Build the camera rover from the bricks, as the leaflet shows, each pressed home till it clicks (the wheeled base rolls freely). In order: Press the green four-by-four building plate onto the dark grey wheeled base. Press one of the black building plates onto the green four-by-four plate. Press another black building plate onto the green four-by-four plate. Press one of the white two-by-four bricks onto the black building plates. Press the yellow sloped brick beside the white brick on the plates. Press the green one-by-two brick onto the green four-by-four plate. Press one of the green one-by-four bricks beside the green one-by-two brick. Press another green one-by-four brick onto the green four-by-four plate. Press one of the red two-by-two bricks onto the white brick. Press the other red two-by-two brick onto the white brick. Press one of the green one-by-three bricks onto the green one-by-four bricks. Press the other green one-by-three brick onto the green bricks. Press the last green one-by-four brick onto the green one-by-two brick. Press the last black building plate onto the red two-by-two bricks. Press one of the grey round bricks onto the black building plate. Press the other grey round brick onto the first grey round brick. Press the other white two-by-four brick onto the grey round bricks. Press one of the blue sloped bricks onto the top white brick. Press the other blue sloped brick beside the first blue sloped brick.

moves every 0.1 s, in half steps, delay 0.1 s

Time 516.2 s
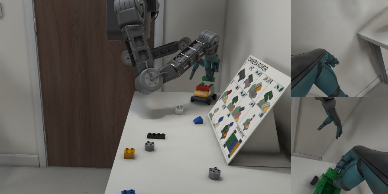C517 R581583623500600500548500588013t515532624i524559626m507559625r490541560e505575558 L583601690500600500402500518096t515512623i521394624m504394625r487393622e479576729

hold
R501506504
R503516507500498500500
R503526507
R501528502
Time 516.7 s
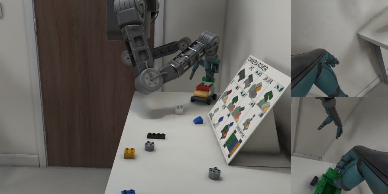C517 R582585624500600500547500588013t515532624i524559626m507559625r490541560e505575559 L583601690500600500402500518096t515512623i521394624m504394625r487393622e479576729

R497524499
R497516497
R499512498
R500510500
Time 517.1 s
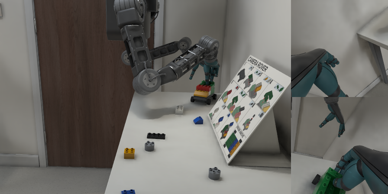C517 R581590624500600500547500588013t515532624i524559626m507559625r490541560e503576558 L583601690500600500402500518096t515512623i521394624m504394625r487393622e479576729

hold
Rt501505499i499497499m499498500
hold
hold
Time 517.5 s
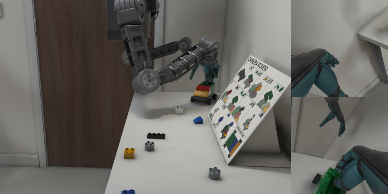C517 R582591624500600500547500588012t515532624i524559626m507559625r490541560e502576558 L583601690500600500402500518096t515512623i521394624m504394625r487393622e479576729

hold
R497510499t502507498i499496499
R497516497t502513496i499494498m500495498
R495518498t502519493i498491496m500492496r500500498
